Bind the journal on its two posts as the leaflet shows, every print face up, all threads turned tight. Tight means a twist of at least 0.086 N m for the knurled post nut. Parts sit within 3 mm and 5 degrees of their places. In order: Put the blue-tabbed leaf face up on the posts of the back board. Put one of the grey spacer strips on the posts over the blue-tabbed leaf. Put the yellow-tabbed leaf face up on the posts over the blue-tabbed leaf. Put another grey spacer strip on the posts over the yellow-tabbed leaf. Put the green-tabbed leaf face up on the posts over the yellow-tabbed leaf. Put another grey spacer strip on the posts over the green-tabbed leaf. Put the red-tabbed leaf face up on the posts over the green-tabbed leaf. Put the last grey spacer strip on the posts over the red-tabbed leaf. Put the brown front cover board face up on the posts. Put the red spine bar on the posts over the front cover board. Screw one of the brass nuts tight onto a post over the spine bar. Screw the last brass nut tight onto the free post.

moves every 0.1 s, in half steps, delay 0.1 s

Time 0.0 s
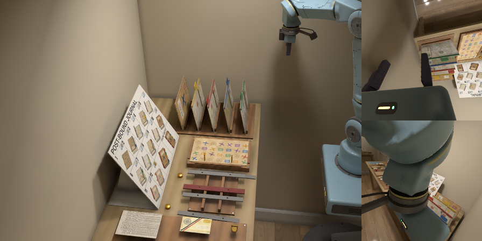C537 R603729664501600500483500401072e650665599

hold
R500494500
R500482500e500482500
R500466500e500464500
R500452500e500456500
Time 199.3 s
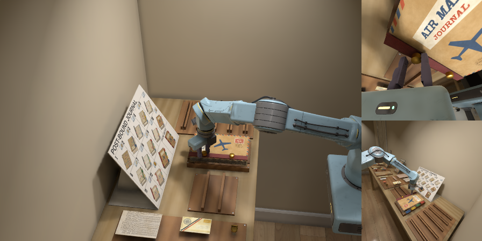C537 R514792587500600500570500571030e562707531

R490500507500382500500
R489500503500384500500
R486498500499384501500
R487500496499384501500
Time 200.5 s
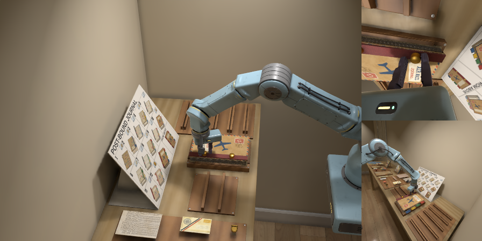C537 R509792584500600500406500467030e569694557

R509500489500384500500
R510500493500384500500
R511500494500384500500
R514500497500382500500
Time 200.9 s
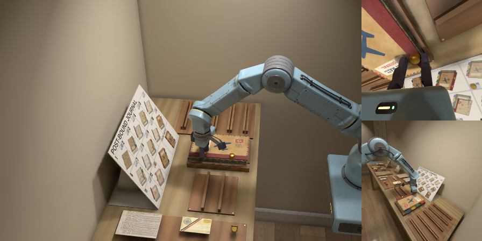C537 R511792582500600500477500403030e573691567

R514500500499384501500
R513500504500382503500
R511500506500384503500
R510500507500386500500
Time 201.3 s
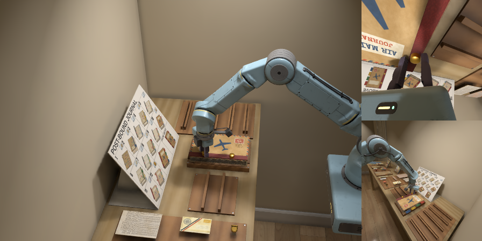C537 R514792582500600500552500415030e576690574

R510500510500388500500
R507502510499390501500
R503500511499392501500
R500500511501394501500
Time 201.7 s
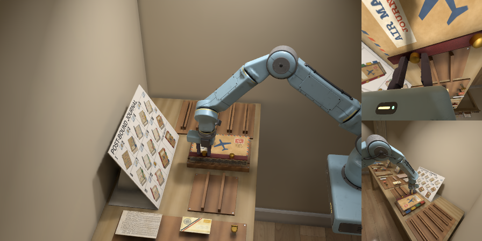C537 R515792585500600500600500493030e580691585

R499500513501394501500
R497500511499396501500
R496502510499398501500e512532558
R493500507500398500500e517552576
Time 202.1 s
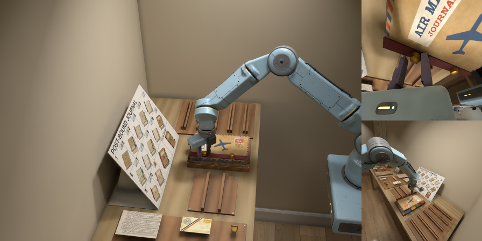C537 R515792587500600500580500559030e581694591

R489500506500396500500e515568578
R489500503499402501470e512566564
R493500501499438501500e507542535
hold
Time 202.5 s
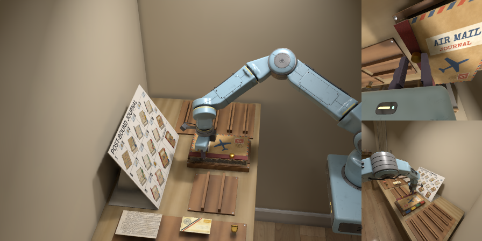C537 R513792588500600499520500598025e585706606

hold
hold
hold
hold
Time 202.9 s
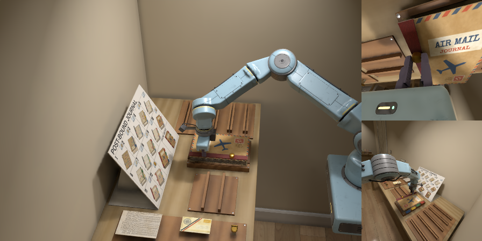C537 R513792588500600499517501599019e585708607

hold
R503500497501544499500e493470473
R506502494501590499500e486440441
R506502492501606499500e481432421
R506502492501606499500e481444421
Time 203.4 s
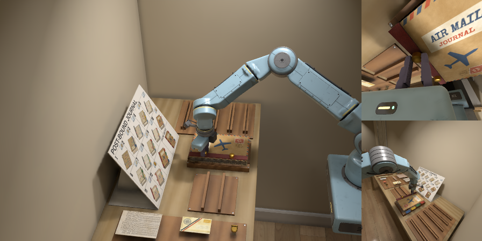C537 R514792587500600499557500582019e583702601

R503502492501608499500e485462436
R503502492501608499500
R501502490500606497500
R499502490500610497500
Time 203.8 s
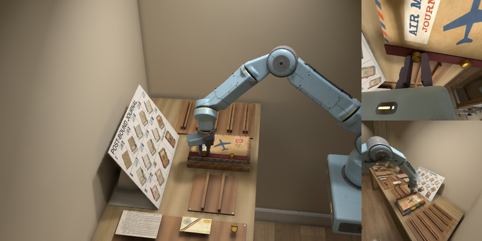C537 R514792585500600500600500505019e580692586

R497502492500612497500
R497502492500610497500
R496502493500612497500
R494502494500614497500
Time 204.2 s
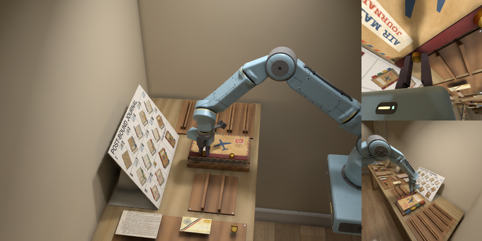C537 R514792584500600500577500436019e578690580

R493502496500616497500
R492502497500616497500
R493502499499618499500
R493502501499618499500
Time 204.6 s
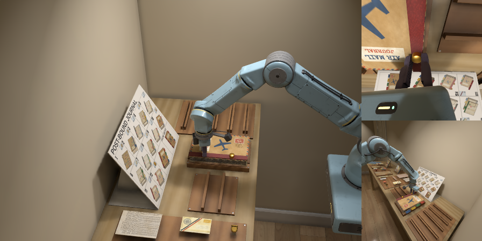C537 R512792583500600500500500400019e575690571

R493502504500618497500
R493502504500616497500
R494502506499616499500
R496502507500616500500
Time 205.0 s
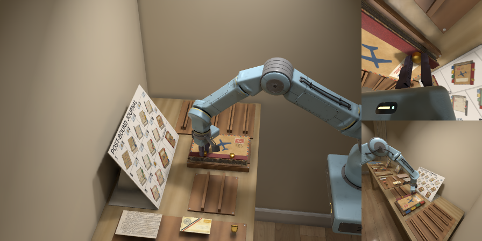C537 R510792584500600500421500438019e571691562

R499502507501616499500
R500502508499616499500
R503502508499618499500
R504502507499616499500
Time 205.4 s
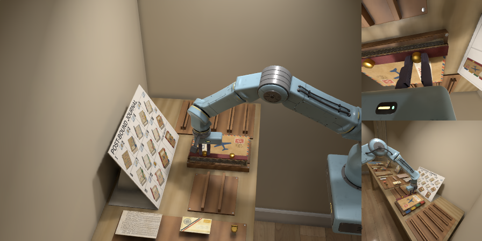C537 R510792586500600500403500523019e568694554

R506502506499616499500
R507502504500616497500
R508502503500618497500
R507502501500616500500
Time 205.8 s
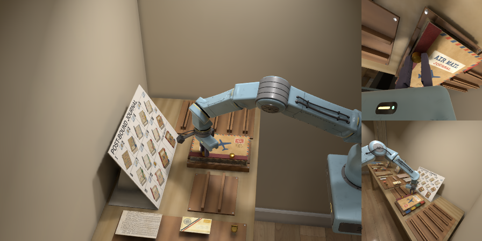C537 R512792587501600500457500590019e566698546

R508502500500616500500
R508502497500616500500
R507502496500616500500
R507502496500616500500
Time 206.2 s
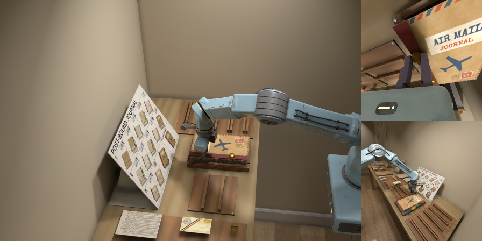C537 R513792587500600500543500590019e564703536

R506502494500602500500
R503502497500560500500
hold
hold
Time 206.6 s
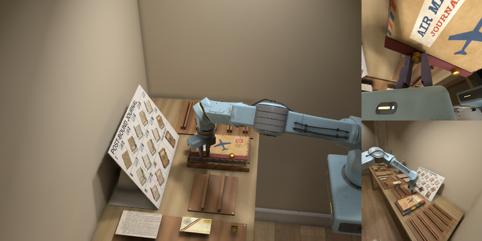C537 R514792586500600500586500551019e562709529

R501502501500500500511
hold
hold
hold
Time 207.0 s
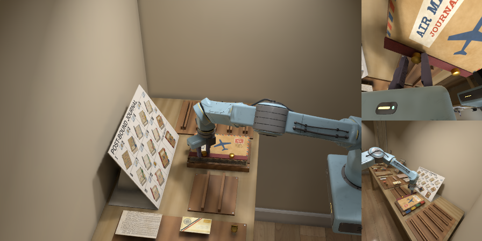C537 R514792586500600500586500551030e562709529

R500500500500498500500
R499500504500464500500
R499500510500416500500
R496498510500390500500
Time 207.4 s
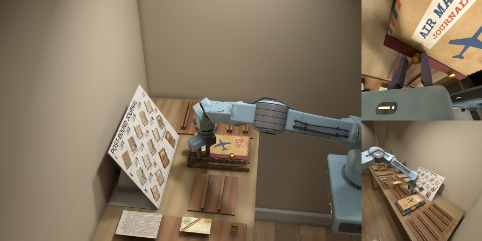C537 R514792587500600500567500574030e563706532

R490498507500382500500
R487500504500384500500
R487500501500384500500
R489500497500384500500
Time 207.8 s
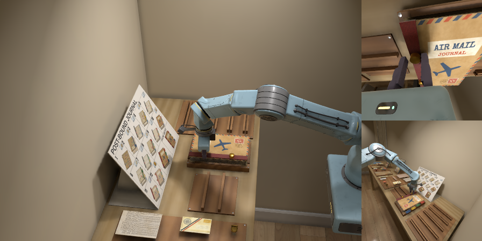C537 R512792588500600500495500600030e564701540

R486500494499382501500
R487500493499384501500
R492498491501384501500
R496500487501382501500
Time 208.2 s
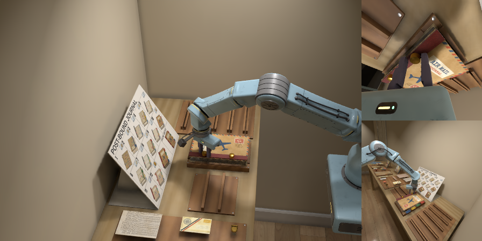C537 R509792587500600500413500549030e567696551

R497500486500382500500
R499500487500384500500
R501500487500384500500
R504500487500384500500
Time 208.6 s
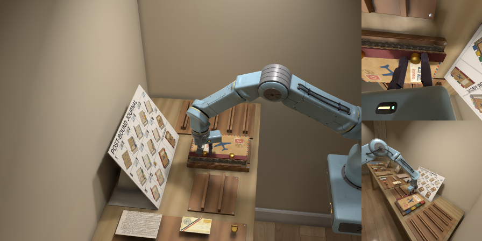C537 R509792584500600500404500473030e569694556

R507500490500384500500
R511500492500384500500
R513500493499384501500
R513500496500384503500
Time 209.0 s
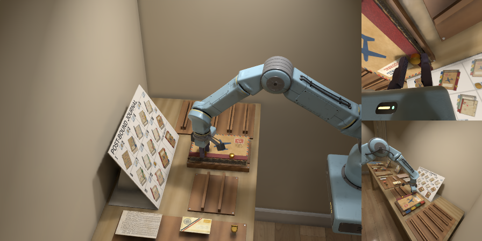C537 R511792582501600500460500408030e572691564

R513500499501382501500
R513500501500382500500
R511500506500384500500
R511500509499386501500
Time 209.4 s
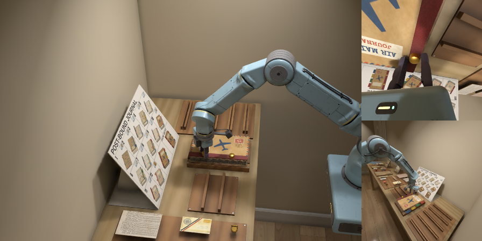C537 R514792582500600500547500412030e575690573

R508500509499388501500
R507500510500388503500
R506500511501390501500
R501500513500392500500
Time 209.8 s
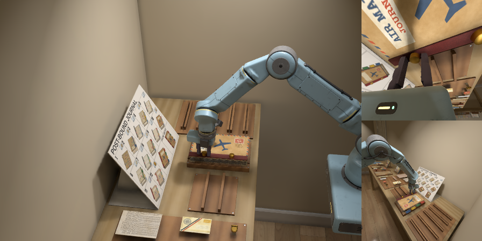C537 R516792585500600500599500487030e580691584

R499500513499394501500
R496502513499394501500
R496502510500396500500e511528548
R493500507500398500500e517544568
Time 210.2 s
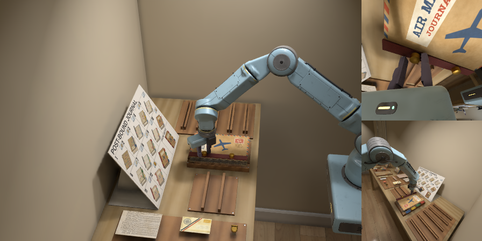C537 R515792587500600500584500555030e581694590

R493500507499396501500e518560578
R489500503499398501470e514570571
R490500501500426503500e508550545
Re503520517
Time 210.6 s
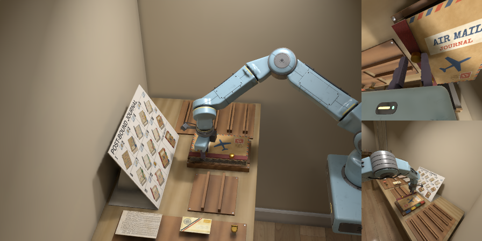C537 R513792588500600500523500597026e584706605

R500500497500494500500
hold
R500500500
hold
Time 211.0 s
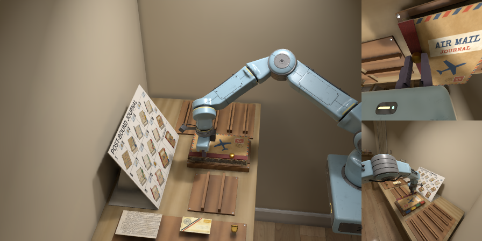C537 R513792588500600500516500599019e585708608

hold
R503500497500544500500e493470473
R506500494500586497500e486444443
R506502492500602497500e481436424
R506500492501606499500e481442418
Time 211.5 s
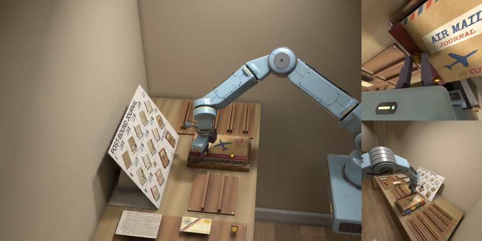C537 R514792587500600499555500584019e583702602

R504500493501608499500e485460436
R503500492501606499500
R501500493501606499500
R500500492500608497500
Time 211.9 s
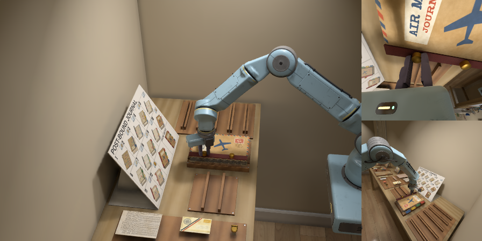C537 R514792585500600500600500507019e580692586

R497500492500610497500
R497500492500612497500
R496500493500612497500
R494500494500616497500
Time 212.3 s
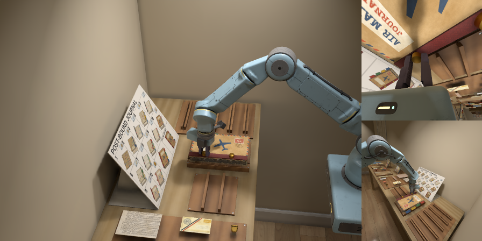C537 R514792584500600500571500430019e577690578

R493502496500616497500
R492502497500616497500
R493502499499616499500
R493502501499616499500
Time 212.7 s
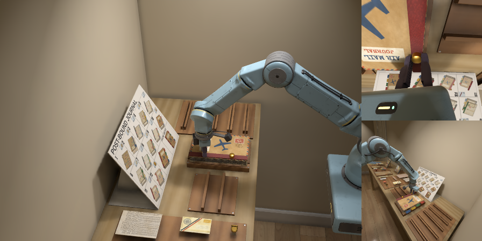C537 R512792583500600500490500401019e574690569

R494502503499616499500
R493502504500616497500
R496502504500616497500
R497502506499618499500
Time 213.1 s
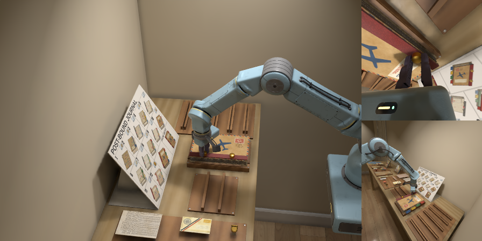C537 R510792584500600500423500436019e571691562

R499502507499616499500
R501502507499616499500
R501502507500618497500
R504502507500618497500
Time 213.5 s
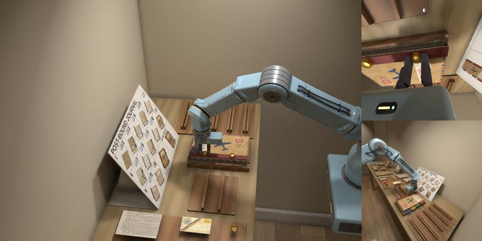C537 R510792586500600500402500520019e568694554

R506502506500618500500
R507502504500616500500
R508502503499616499500
R508502500499616499500
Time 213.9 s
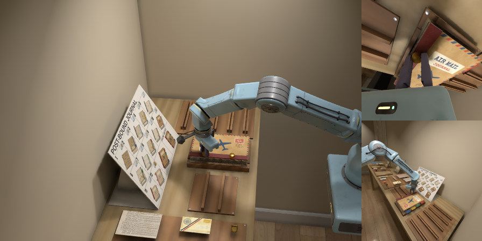C537 R511792587500600500455500589019e566698545

R508502500500616500500
R508502497500618500500
R507502496500616500500
R507502493499616499500
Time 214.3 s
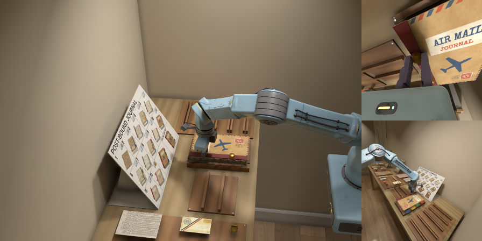C537 R513792587500600500541500591019e564703536

R507502493499606499500
R504502496501564499500
R501502499501520499500
hold
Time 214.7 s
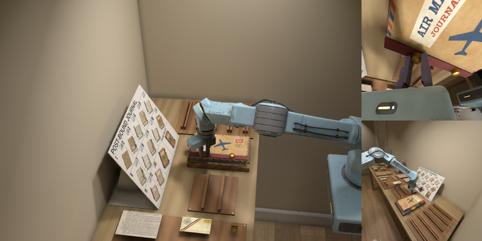C537 R514792586500600500586500551019e562709529

hold
R501502501500498500511
hold
hold
R500500500
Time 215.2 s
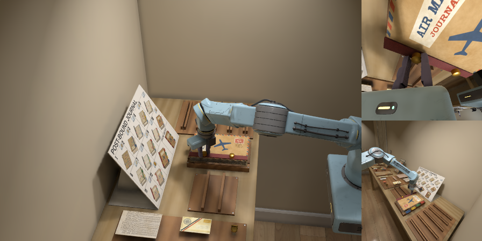C537 R514792586500600500586500551029e562709528

R499500501500490500500
R499498507500446500500
R497498511500404500500
R494498511500386500500
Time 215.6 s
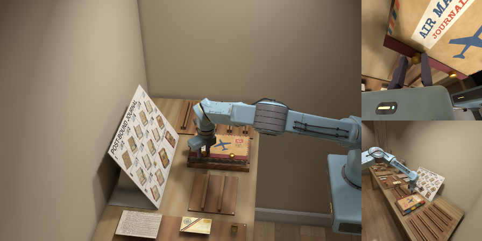C537 R514792587500600500568500573030e563705533

R491500506500384500500
R487498501500382500500
R486498500500384500500
R486500497500382500500
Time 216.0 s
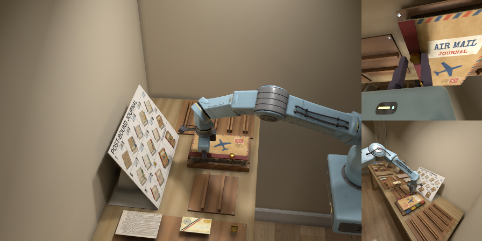C537 R512792588500600500498500600030e564701540

R489500494499384501500
R492500491499384501500
R493500490500384500500
R494500489500384500500
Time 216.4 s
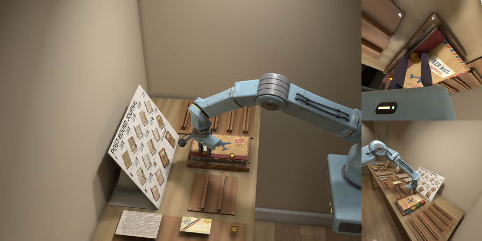C537 R510792587500600500420500560030e566697549

R496500487500382500500
R500500486501384501500
R503500486501384501500
R506498489500384500500
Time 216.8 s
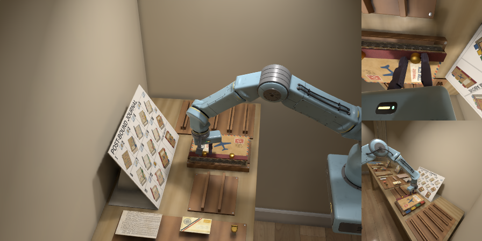C537 R509792584500600500403500476030e569694557

R509500492500382500500
R511502492499384501500
R513500493499384501500
R514498497500382500500
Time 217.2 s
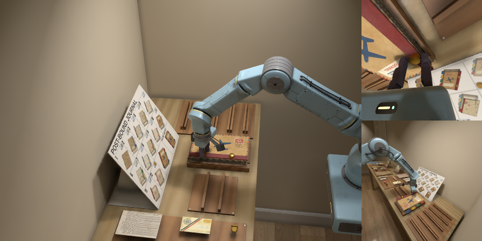C537 R511792582500600500458500409030e572691565

R513500501501384501500
R513500504501384501500
R511500506500384500500
R510500507499384501500
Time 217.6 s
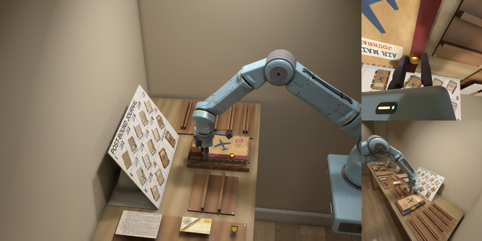C537 R514792582500600500544500410030e576689574

R508502511499390501500
R506500511500390500500
R503500511501394501500
R500500511500394503500
